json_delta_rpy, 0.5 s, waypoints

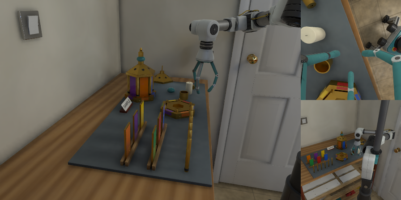R 210 -485 69, 0 0 -100, 0 100 0, 59, tips 0 -36 200, 31 18 199, -31 18 199. Base. Camera 915 326 441, -42 -82 -38, -89 45 2

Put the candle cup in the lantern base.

{"arm": {"position": {"x": 50.9, "y": -44.9, "z": 10.7}, "rotation": {"roll": -0.3, "pitch": 0.0, "yaw": 5.4}, "thumb": {"thumb_x": 0.0, "thumb_y": -0.2, "thumb_z": 0.0}, "index": {"index_x": 0.3, "index_y": 0.1, "index_z": 0.1}, "middle": {"middle_x": -0.3, "middle_y": 0.1, "middle_z": 0.1}}, "base": {"forward": 0.1, "left": -0.1, "turn_left": 0.0}}
